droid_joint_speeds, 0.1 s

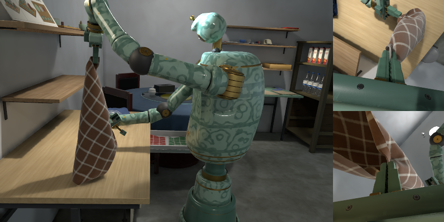R joints 41 0 -10 47 145 -105 -29, 532 -8 1018, -2 97 26, -80 -17 58, 2. L joints 104 11 -51 59 139 -142 -64, 560 70 1316, 13 -32 -94, -16 93 -34, 2. Torso joints 388. Base. Camera 302 1136 1397, -4 -96 -26, -100 3 5

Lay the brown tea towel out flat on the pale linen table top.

[0.00, 0.07, -0.01, 0.13, -0.02, -0.02, 0.02, 1.00, -0.01, 0.06, 0.01, 0.02, 0.01, 0.09, 0.12, 1.00, 0.000, 0.000, 0.000, 0.00]
